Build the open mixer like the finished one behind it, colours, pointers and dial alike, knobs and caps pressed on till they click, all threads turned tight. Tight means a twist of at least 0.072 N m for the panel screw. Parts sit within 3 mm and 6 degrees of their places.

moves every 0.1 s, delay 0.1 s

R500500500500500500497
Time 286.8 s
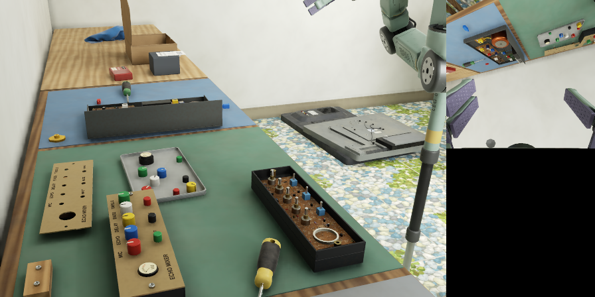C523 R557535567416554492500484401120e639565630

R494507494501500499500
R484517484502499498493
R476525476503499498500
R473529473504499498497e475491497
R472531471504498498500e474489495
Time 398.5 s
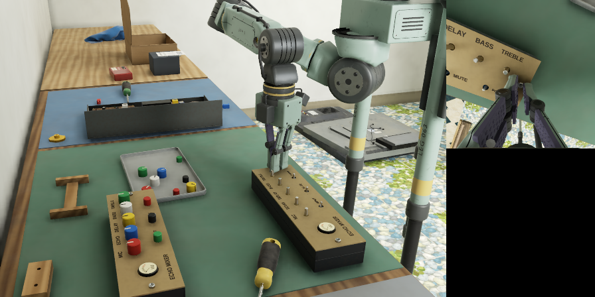C523 R528604479500600500453500588007e504540566

R501500498500546499500e499499497
R501500498500536499500e496506497
R500500499500521500500e496509498
hold
hold
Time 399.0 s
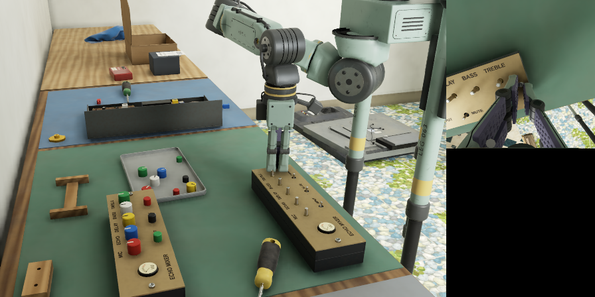C523 R529604478500600500505500600007e503542565

hold
hold
R500500499500514500500
R500500499500525500500
R500500499500519500500
R500500500500507500500
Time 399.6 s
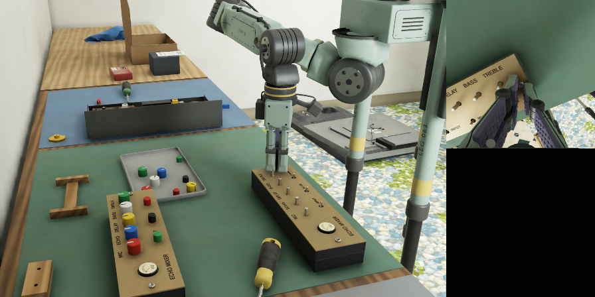C523 R529604478500600500526500596007e504539565

hold
hold
R499500500500514500500e496509498
R499500499500525500500
R500500499500519500500e499500499
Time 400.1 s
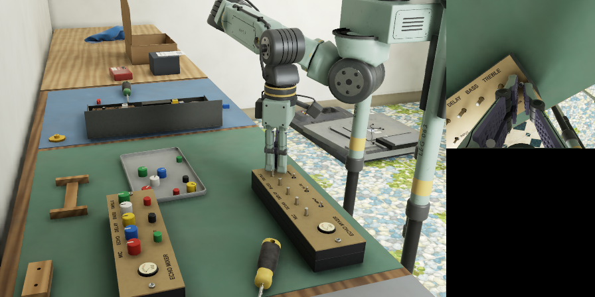C523 R529604477500600500541500591007e503540564

R500500500
hold
hold
R500500500500514500500
R499500499500525500500
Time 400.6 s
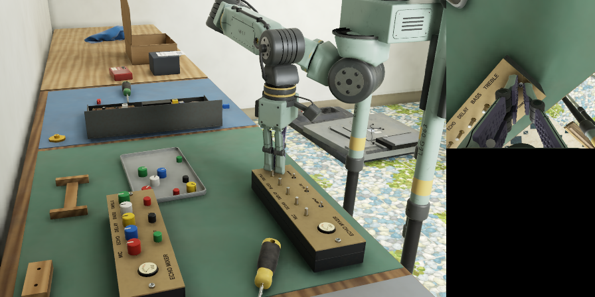C523 R528604477500600500553500585007e504539564

R499500499500520500500
hold
hold
hold
R500500500500500500510
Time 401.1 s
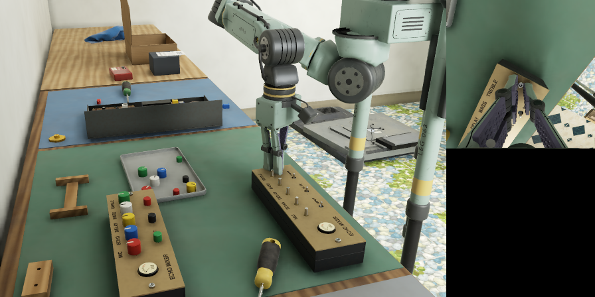C523 R528604477500600500571500571008e505537564

R500500500500500500505
hold
hold
R501500501500492500500
R501499502500478500500
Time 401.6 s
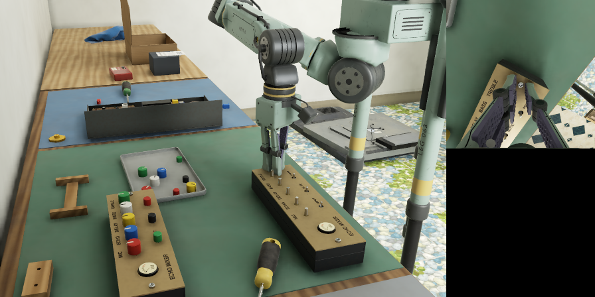C523 R528604477500600500568500574013e504537564

R501498502500463500500
R501499502500451500500e491523498
R501500502500449500500
R500501502500455500500
R500502501500471500487
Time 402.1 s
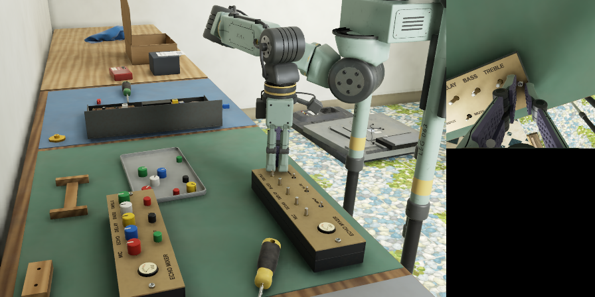C523 R529604478500600500494501600013e500550564

R500501501500487500500
hold
R500500500
hold
hold
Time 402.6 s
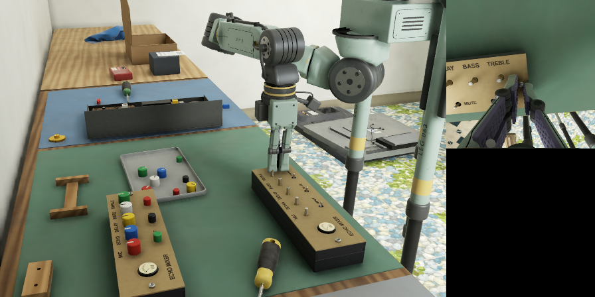C523 R529604478500600499483501598008e500552564

hold
hold
R500500500501507500500
R500500499501519500500
R500500499500528500500
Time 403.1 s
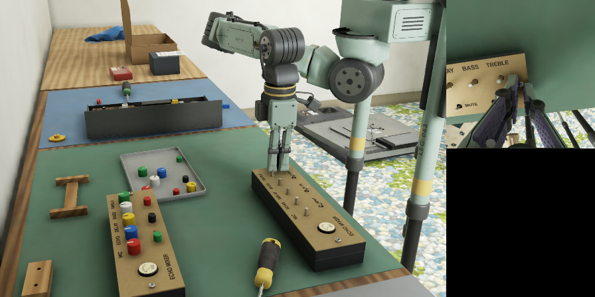C523 R529604478500600500495500600007e500550563

R500500499500531501500e506482502
R500500499500524500500
R500500500500512500500
hold
hold
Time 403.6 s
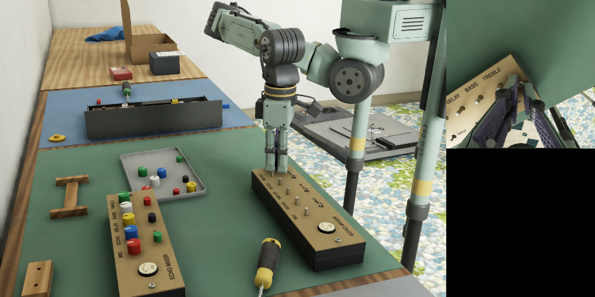C523 R529604478500600500528500596007e502545564

R499500500500513500500
R499500499500525500500
R499500500501519500500
R500500500
hold
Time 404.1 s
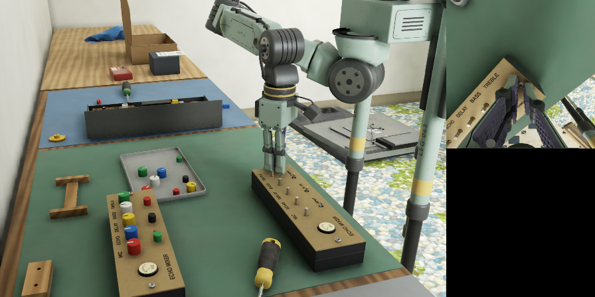C523 R528604477500600500550500587007e503541564

hold
R500500500500514500500
R499500499500525500500e507484501
R499500500500519500500
hold
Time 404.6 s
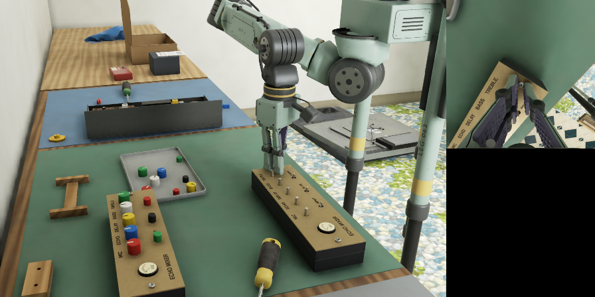C523 R528604477500600500569500573007e505537564

hold
R500500501500500500510
R500500501500500500505
hold
hold
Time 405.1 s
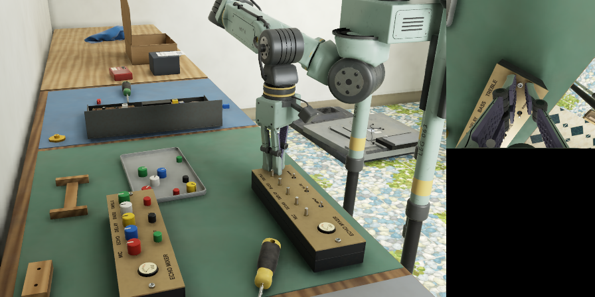C523 R528604477500600500570500572013e505537565

R500498499
R500488499
R498478500500500500506
R485477499
R469482496500500500514
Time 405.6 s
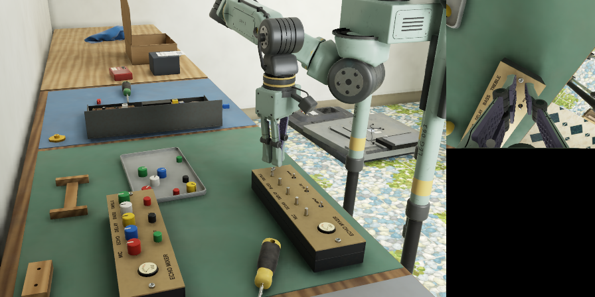C523 R526597477500600500570500572016e506536565

R455491494
R448498494501500500507
R447503494
R446506493500500501500e493508494
R445508494e493507492
